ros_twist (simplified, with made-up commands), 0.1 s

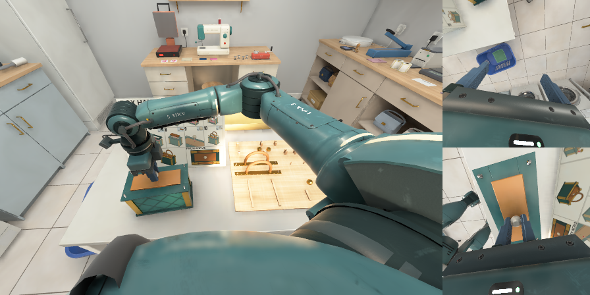R 451 3 163, 0 0 -100, 94 -33 0, 20. L 475 377 426, 0 0 -100, -61 79 0, 110. Base. Head -29 46. Camera 100 -39 577, 61 -34 -72, -49 -87 0

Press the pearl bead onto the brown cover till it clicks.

right_twist: {linear: {x: 0.001, y: -0.003, z: -0.026}, angular: {x: 0.00, y: 0.00, z: 0.00}}
right_gripper: {position: 0.000}
left_twist: {linear: {x: 0.000, y: 0.000, z: 0.000}, angular: {x: 0.00, y: 0.00, z: 0.00}}
left_gripper: {position: 0.110}
cmd_vel: {linear: {x: 0.000, y: 0.000}, angular: {z: 0.00}}
head: {pan: 0.00, tilt: 0.00}
